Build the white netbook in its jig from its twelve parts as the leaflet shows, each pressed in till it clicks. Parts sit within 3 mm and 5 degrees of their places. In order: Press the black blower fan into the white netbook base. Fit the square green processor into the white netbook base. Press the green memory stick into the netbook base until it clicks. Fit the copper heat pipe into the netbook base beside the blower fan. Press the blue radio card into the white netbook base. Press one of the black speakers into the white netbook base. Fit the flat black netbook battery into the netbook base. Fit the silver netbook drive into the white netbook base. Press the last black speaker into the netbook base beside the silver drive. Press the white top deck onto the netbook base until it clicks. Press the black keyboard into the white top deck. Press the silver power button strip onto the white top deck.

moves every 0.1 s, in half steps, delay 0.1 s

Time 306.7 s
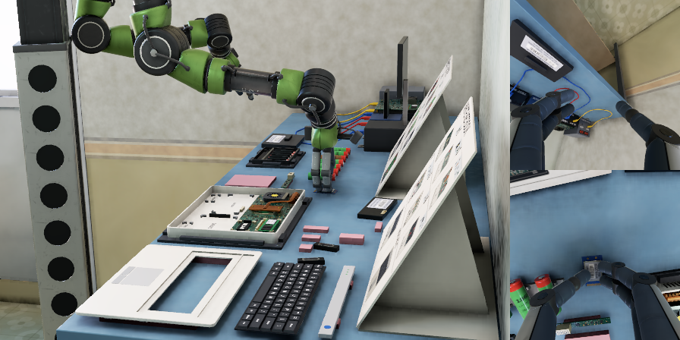C515 R535621671500600500467500405010t500485645i512512646m488513646e447543669 L488591823548584526447504585059t500539646i512463647m488463647e386541776

R497468500t500508498m500494499
R497460500t500509497i500493498m500494498
R497464500
R497474500
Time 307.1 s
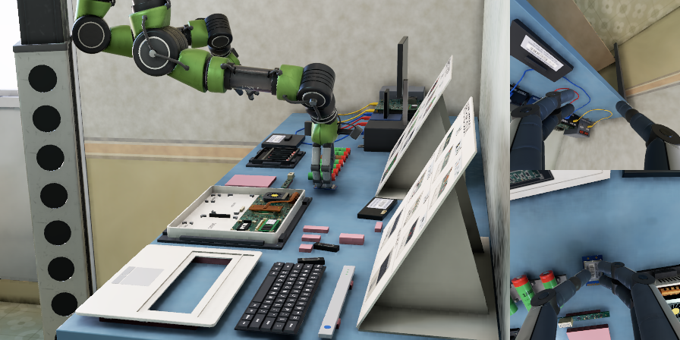C515 R535617671500600500467500405010t500486645i512512647m488513647e446543669 L488591823548584526447504585059t500539646i512463647m488463647e386541776

R498484499
R500490500
hold
hold
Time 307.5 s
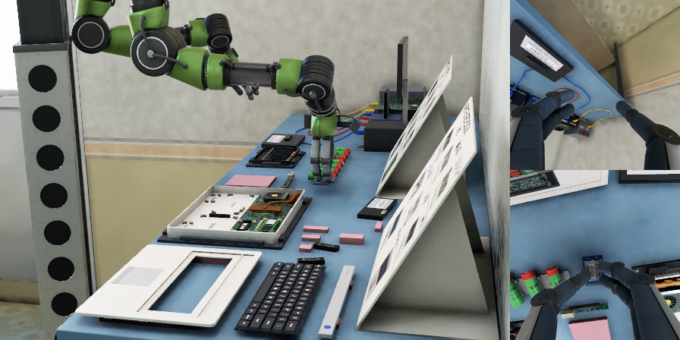C515 R535614671500600500467500405010t500486645i512512647m488513647e446543669 L488591823548584526447504585059t500539646i512463647m488463647e386541776

hold
R490480484500508500500
R478464464500520500500
R460464427500542500500
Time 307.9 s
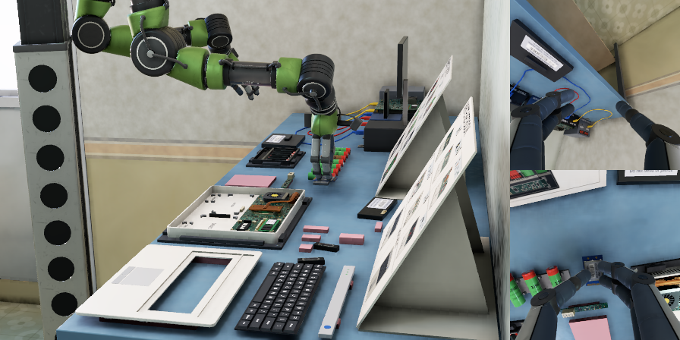C515 R534612669500600500464500407010t500486645i512512647m488513647e444543669 L488591823548584526447504585059t500539646i512463647m488463647e386541776

R441478396500562500500
R431492374500576500500
R425498366500582500500
R420500365499582502500
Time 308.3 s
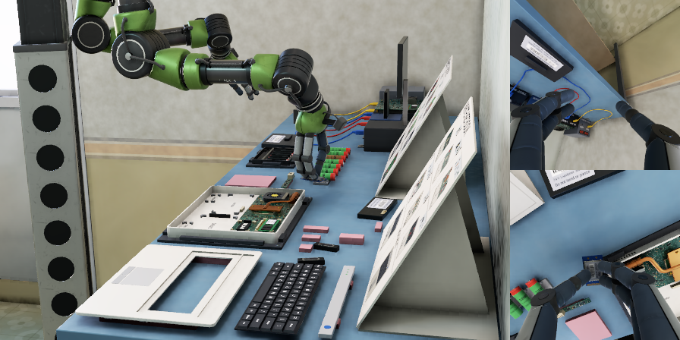C515 R524609650500600501432501427010t500486645i512512647m488513647e433544670 L488591823548584526447505585059t500539646i512463647m488463647e386541776

R416500367499582502500
R412500368496582502500
R407500372496582502500
R404500375496582502500
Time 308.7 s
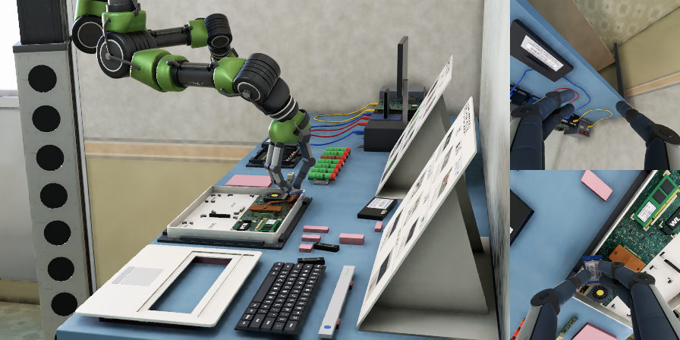C515 R510609628500600501406500466010t500486645i512512647m488513647e426544675 L488591823548584526447504585059t500539646i512463647m488463647e386541776

R403500376497580500500
R406502385499576502500
R414506397497568503500
R435512422497552503500
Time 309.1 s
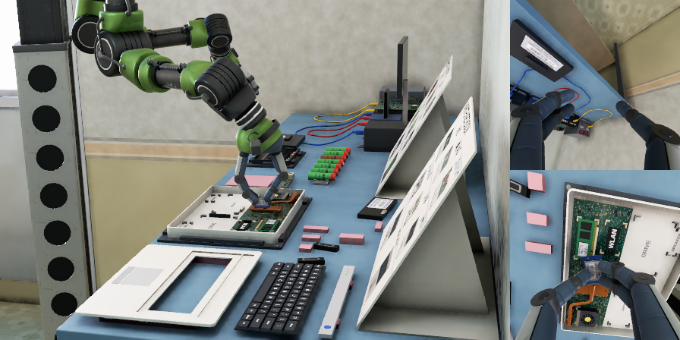C515 R495609609500600501400500509009t500486645i512512647m488513647e425544678 L488591823548584526447505585059t500539646i512463647m488463647e386541776

R456520450497534503500
R478520474
R491516489
hold
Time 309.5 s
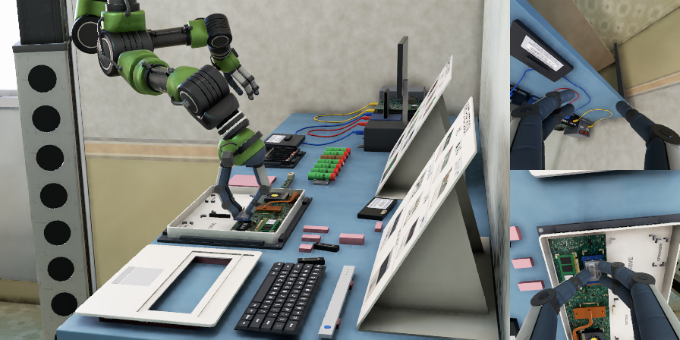C515 R490612603499600500403499524009t500486645i512512647m488513647e426544678 L488591823548584526447504585059t500539646i512463647m488463647e386541776

hold
hold
R499500502
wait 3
R497512500t500509496i500492497m500492497
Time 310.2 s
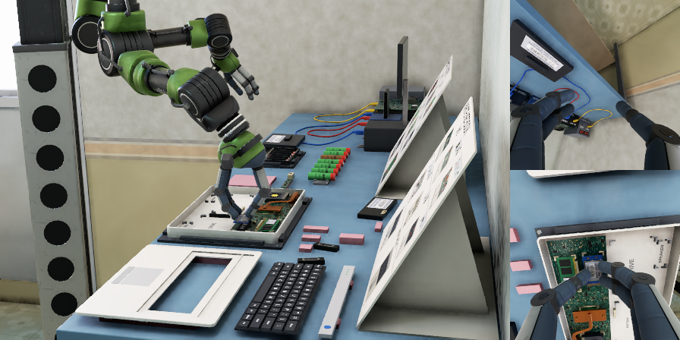C515 R490613603498600500403498524009t500486645i512512647m488513647e426544678 L488591823548584526447504585059t500539646i512463647m488463647e386541776

R497522500t500510496i500491497
R497528500
R497526500
R497524500
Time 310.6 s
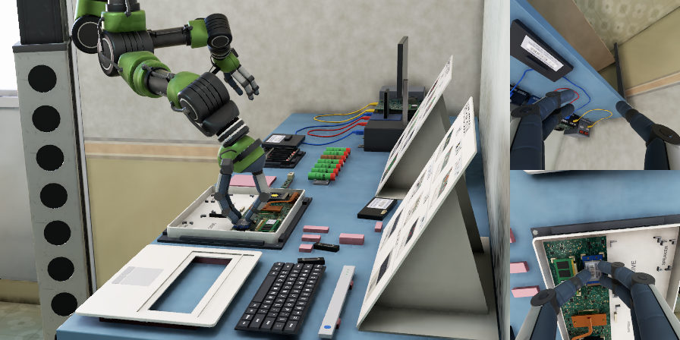C515 R490616603498600500403498524009t500486645i512512647m488513647e426544677 L488591823548584526447504585059t500539646i512463647m488463647e386541776

R497526500
R497532500
R497536500500502500500
R497538500
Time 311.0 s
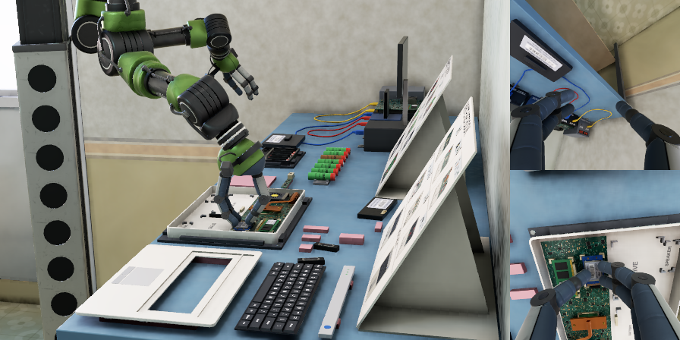C515 R490617603499600499403499524010t500486645i512513646m488513646e427544677 L488591823548584525447505585059t500539646i512463647m488463647e386541776

hold
hold
hold
R498520499
R497508500
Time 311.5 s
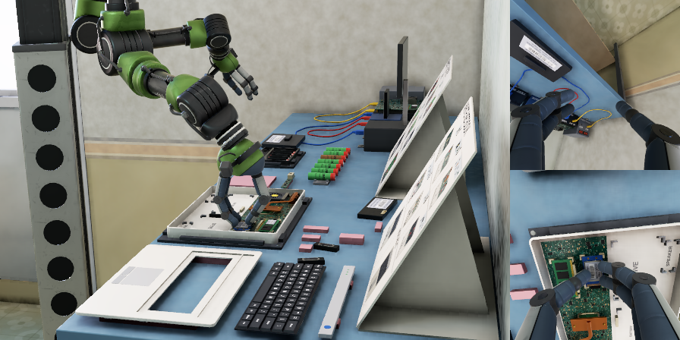C515 R490617603500600499403500525010t500486645i512513646m488513646e426544677 L488592823548584525447505585059t500539646i512463647m488463647e386541776

R497504500t500507498i500495499m500495499
R497500500t500499500i500502500m500502500
R497494500t500495500i500506500m500506500
R497484500t500493500i500507500m500507500
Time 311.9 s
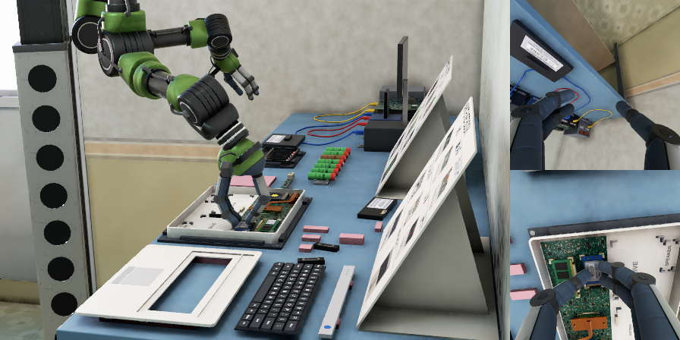C515 R490617603499600500403499525010t500486645i512513646m488513646e426544678 L488591823548584526447504585059t500539646i512463647m488463647e386542776

R497466500498500499500t500493501m500506501
R499450502494500495500t500499500i500501500m500501500
R497438503486500486500t500505499i500496499m500497499
R496434505477500478500t500503500i500497500m500497500
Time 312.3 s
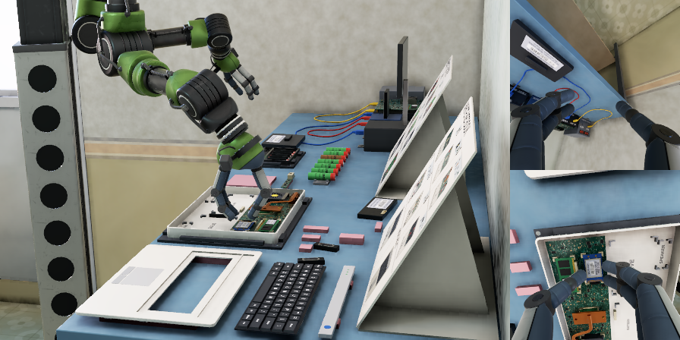C515 R490611602500600498403501525022t500480645i512518646m488519646e424544680 L488591823548584526447504585059t500539646i512463647m488463647e386542776

R495444503474500475500t500501500i500499500m500499500
R495460503477500478500t500504498i500497499m500496499
R496478502484500484500t500501500i500500501m500500501
Rt500504499i500497499m500497499
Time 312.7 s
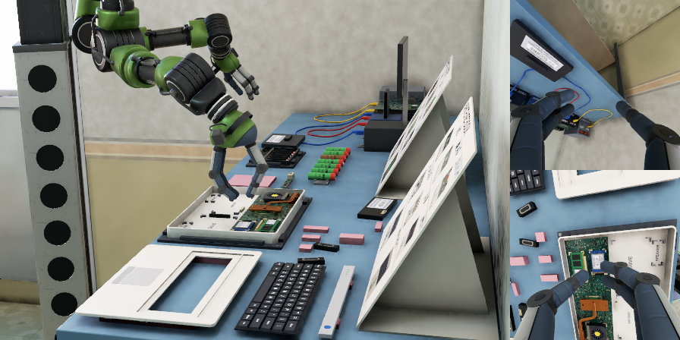C515 R489603603513598484404517524014t500484644i512515646m488515646e419542689 L488591823548584526447504585059t500539646i512463647m488463647e386542776

Rt500506498i500495498m500495498
Rt500499501i500499500m500499500
Ri500502501m500502501
hold
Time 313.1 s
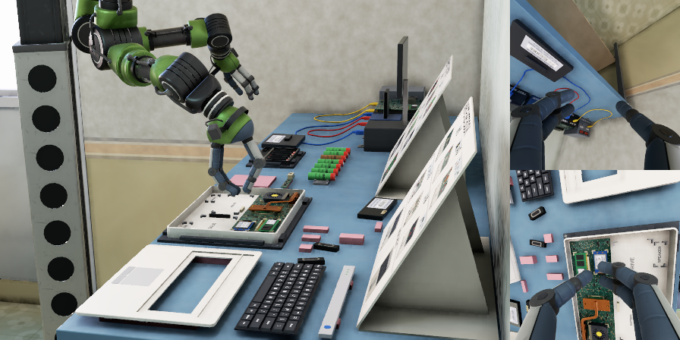C515 R489602603515597482405519523009t500487644i512513645m488513645e419542690 L488591823548584526447504585059t500539646i512463647m488463647e386541776

Rm500502501
B500499500
B496494502
B488485505
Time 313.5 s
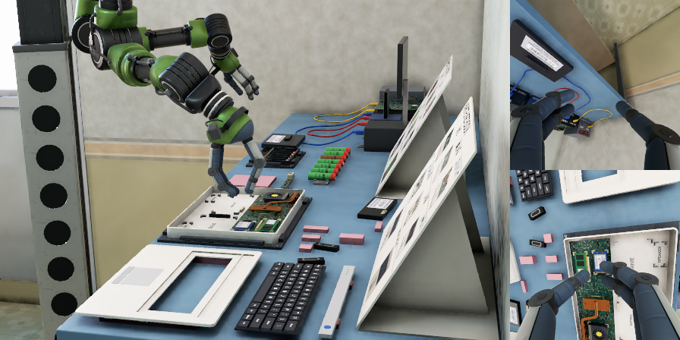C515 R489602602515597482405519523014t500484645i512515646m488516647e419542689 L488591822548584526447505585059t500539646i512463647m488463647e386541775

B479474508
B471463511
B466455513
B462450515
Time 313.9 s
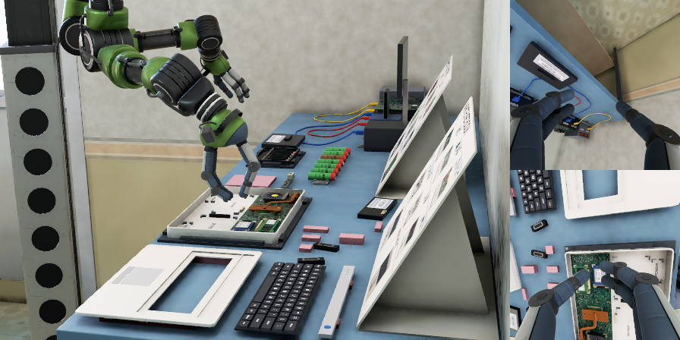C515 R485602590516597482404519520014t500484645i512515646m488516647e412542674 L477591810547584527445505583059t500539646i512463647m488463647e376541759

B461448516
B461449516
B464452515
B469459512
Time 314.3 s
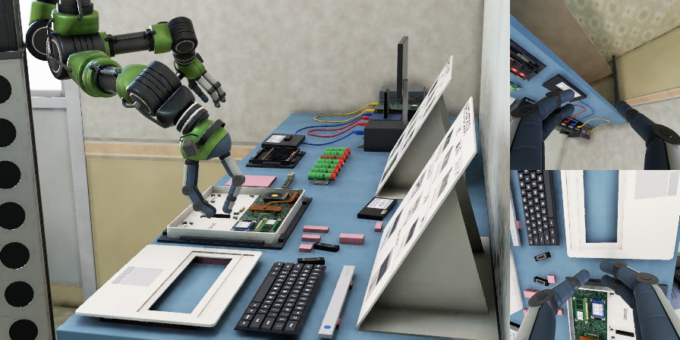C515 R479602569517597484403519516014t500484645i512515646m488516647e402542651 L461591788546584529441504581059t500539646i512463647m488463647e363542734

B475467510
B482477507
B491488504
hold
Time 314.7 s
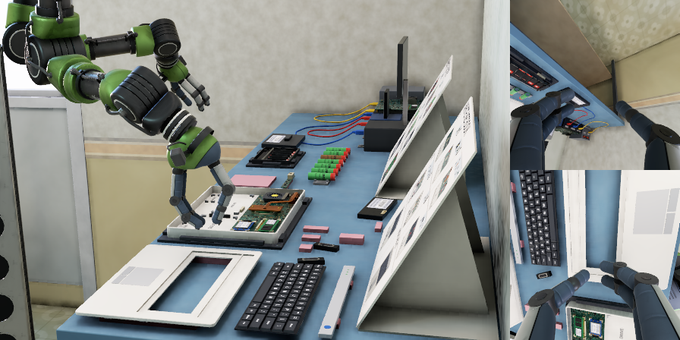C515 R476602559517597484403519514014t500484645i512515646m488516647e398542639 L453591777546583531439504579059t500539646i512463647m488463647e357541721

hold
hold
hold
hold
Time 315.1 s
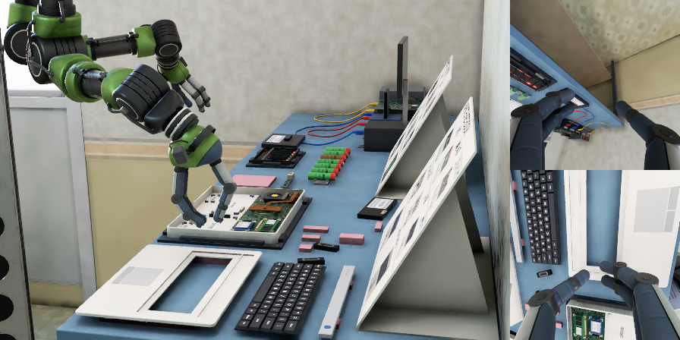C515 R477602561517597484403519514014t500484645i512515646m488516647e398542639 L455592780545584530439505579059t500539646i512463647m488463647e357542722

hold
hold
hold
hold
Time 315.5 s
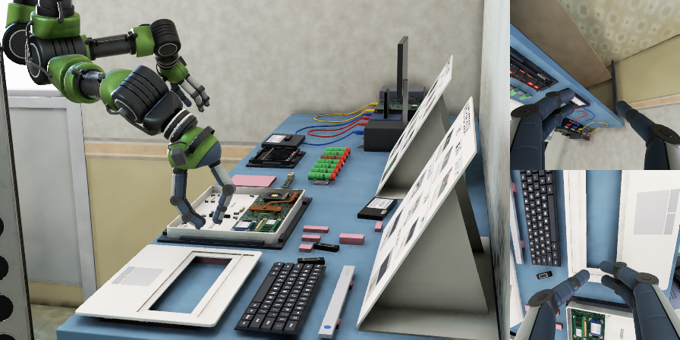C515 R476602559517597484403519514014t500484645i512515646m488516647e398542639 L454591778546584530439504579059t500539646i512463647m488463647e357541722

R509500505493480502500
R518502507487458502500
R529502509478430505500
R537502512472412505500
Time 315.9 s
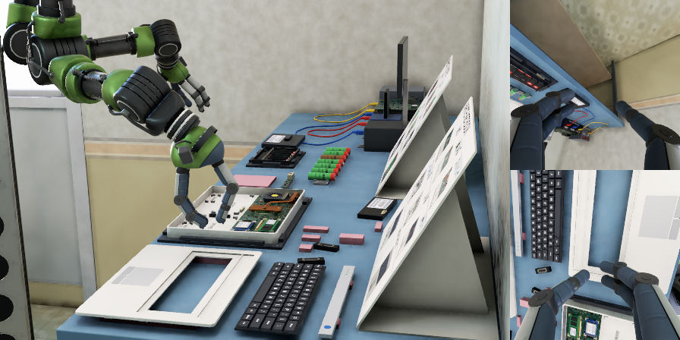C515 R479602561519596481402518494014t500484645i512515646m488516647e399543638 L454591779545584530439505579059t500539646i512463647m488463647e357542722

R542502515466400506500
R545502517462396507500
R545500517460394508500
R545498517457394508500
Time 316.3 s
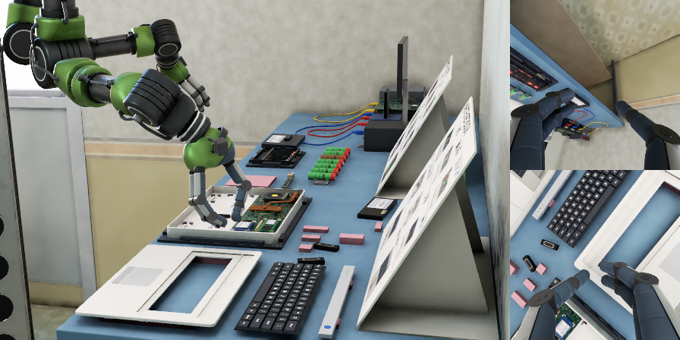C515 R486603563527593475421506439014t500484645i512515646m488516647e403544632 L454591779545584530439504579059t500539646i512463647m488463647e357541722

R545494517455396507500
R543494518452396507500
R544492516450398507500
R544494519447398510500
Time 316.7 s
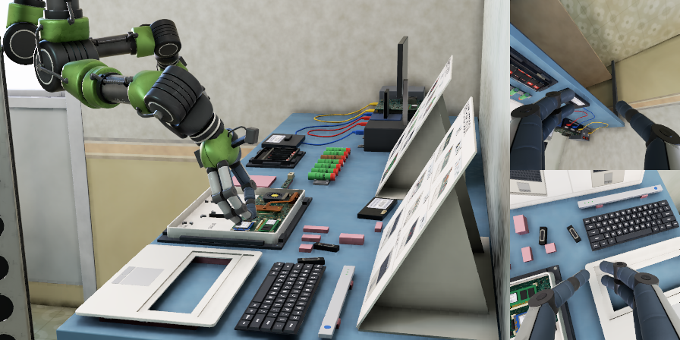C515 R494602566540587470470482406014t500484645i512515646m488516647e406544627 L454591779545584530439504579059t500539646i512463647m488463647e357541722

R545494517447400516500
R544496519448400519500
R545496517448400524500
R544500519450400528500
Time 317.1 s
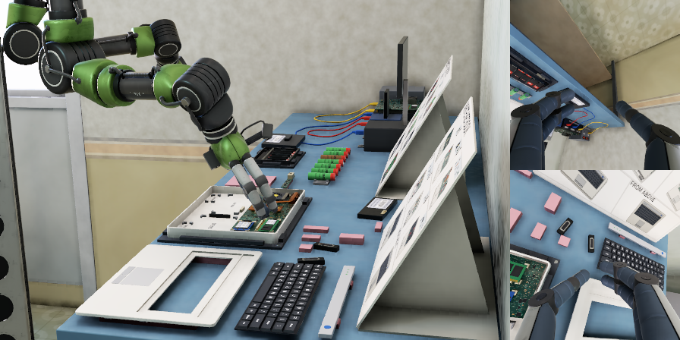C515 R502601569550582470526453416014t500484645i512515646m488516647e411545623 L454591779545584530439504579059t500539646i512463647m488463647e357541722

R547502519453402534500
R545504517456402536500
R545506517461402537500
R545508517464400540500
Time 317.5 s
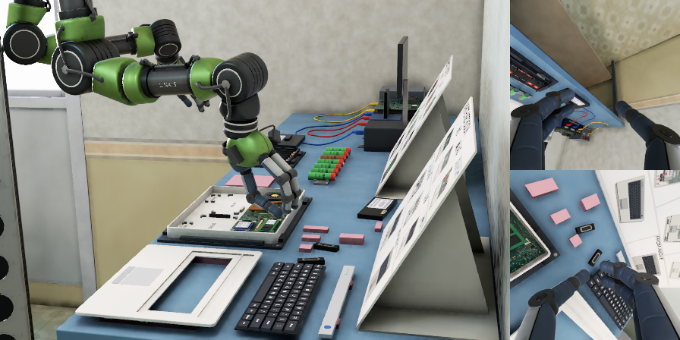C515 R510602572548584477574446459014t500484645i512515646m488516647e420544618 L454591779545584530439504579059t500539646i512463647m488463647e357541722

R545508517468400544500
R544510516471398546500
R544510516477398546500
R543512518483396545500
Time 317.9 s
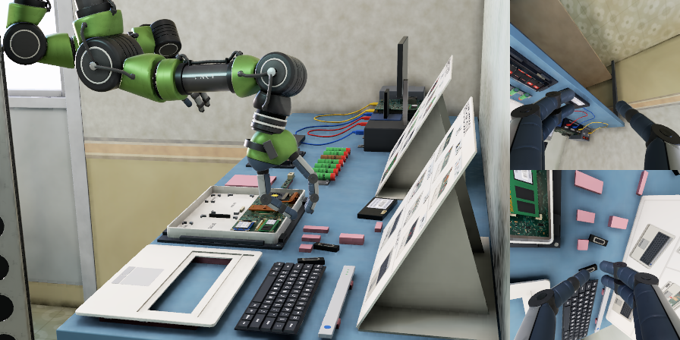C515 R518604575536592487592466517014t500484645i512515646m488516647e433542615 L454591779545584530439504579059t500539646i512463647m488463647e357541722

R543512518490396546500
R541514516494396547500
R540518515497404544500
R535522514498414540500
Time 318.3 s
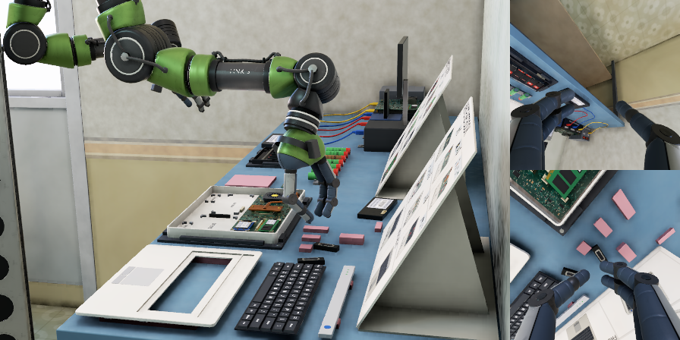C515 R524607577515599498572491569014t500484645i512515646m488516647e446537613 L454591779545584530439504579059t500539646i512463647m488463647e357541722

R525526511498434530500
R516526509499456520500
R506522505499476510500
R502516504
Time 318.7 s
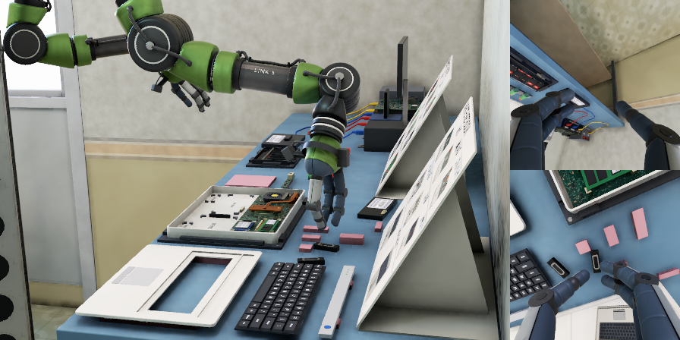C515 R528612579500600500548500588014t500484645i512515646m488516647e455533613 L454591779545584530439504579059t500539646i512463647m488463647e357541722

hold
hold
R497500500500500500500
hold
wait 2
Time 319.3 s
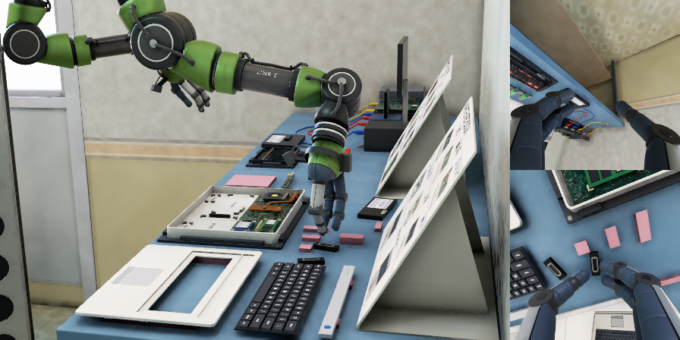C515 R528613579500600500547500588014t500484645i512515646m488516647e455533613 L454591779545584530439504579059t500539646i512463647m488463647e357541722

R497512500
R497524500
R496534502
R497532500t500503500i500497500m500496500
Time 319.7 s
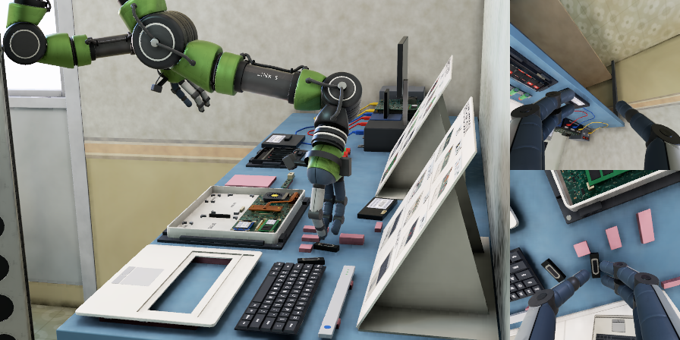C515 R528617579500600500547500588014t500484645i512515646m488516647e457532613 L454591779545584530439504579059t500539646i512463647m488463647e357541722

R499522502t500504500i500496500m500495500
R499512502t500504500i500496500m500495500
Rt500504500i500496500m500495500
Rt500504500i500496500m500495500
